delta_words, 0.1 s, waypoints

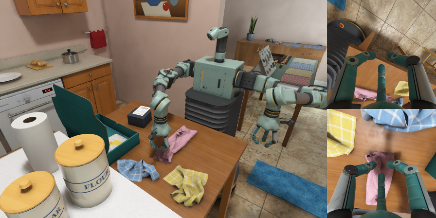R -20 634 730, 0 100 -4, -54 3 84, 28, tips 0 -22 146, 19 11 146, -20 11 146. L 461 590 708, 0 100 0, 38 0 -93, 30, tips 0 23 146, 20 -12 146, -20 -12 147. Base. Camera 710, -1 50 87, 100 1 0

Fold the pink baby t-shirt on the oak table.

R near 1 tipaway 0 close 3t500512501i492496501m488507501 L right 0 tipaway 0 close 1t500500500i499500501m500501500 B500500500
